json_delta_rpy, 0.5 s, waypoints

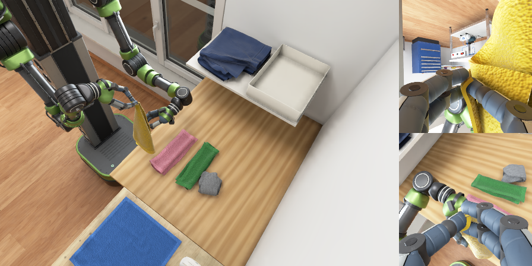R 503 -31 430, 49 57 -66, 62 -76 -20, 0, tips 0 -4 144, 12 4 147, -12 1 145. L 473 21 186, -57 -72 -39, 74 -66 13, 0, tips 0 7 146, 12 -5 147, -12 -6 147. Base. Camera 1077 -370 1241, -30 43 -85, 77 64 5

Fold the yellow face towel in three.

{"right": {"position": {"x": 2.7, "y": -1.3, "z": -0.5}, "rotation": {"roll": -0.7, "pitch": 2.9, "yaw": -3.7}, "thumb": {"thumb_x": 0.0, "thumb_y": 26.9, "thumb_z": -18.0}, "index": {"index_x": 0.0, "index_y": -26.2, "index_z": -15.7}, "middle": {"middle_x": 0.0, "middle_y": -20.6, "middle_z": -11.8}}, "left": {"position": {"x": 2.8, "y": 12.1, "z": 11.1}, "rotation": {"roll": 2.0, "pitch": -3.3, "yaw": -0.1}, "thumb": {"thumb_x": 0.0, "thumb_y": -33.3, "thumb_z": -22.3}, "index": {"index_x": 0.0, "index_y": 24.1, "index_z": -14.2}, "middle": {"middle_x": 0.0, "middle_y": 25.6, "middle_z": -14.6}}, "base": {"forward": -0.8, "left": -0.1, "turn_left": 0.0}}
